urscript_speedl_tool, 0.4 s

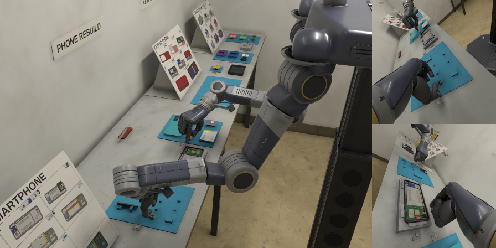R 25 782 1247, -28 91 -29, -64 -41 -65, 0, tips 21 44 80, 17 48 124, 6 43 74, -10 41 66, -22 39 60. L -87 810 885, 1 100 4, -28 4 -96, 8, tips 17 -30 107, 18 -63 108, 6 -43 74, -10 -40 66, -21 -39 59. Base. Camera 849, 1 49 87, 100 -2 0

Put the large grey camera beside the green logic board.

speedl(in_tool([0.000, 0.000, 0.000, 0.00, 0.00, 0.00]), a=5) # right
rq_move(255) # right
set_thumb([0.000, 0.000, 0.000]) # right
set_index([0.000, 0.000, 0.000]) # right
set_middle([0.000, 0.000, 0.000]) # right
set_ring([0.000, 0.000, 0.000]) # right
set_little([0.000, 0.000, 0.000]) # right
speedl(in_tool([0.000, -0.001, 0.008, 0.00, 0.00, 0.00]), a=5) # left
rq_move(233) # left
set_thumb([0.000, 0.000, 0.000]) # left
set_index([0.000, 0.000, 0.000]) # left
set_middle([0.000, 0.000, 0.000]) # left
set_ring([0.000, 0.000, 0.000]) # left
set_little([0.000, 0.000, 0.000]) # left
set_base([0.000, 0.000, 0.000])
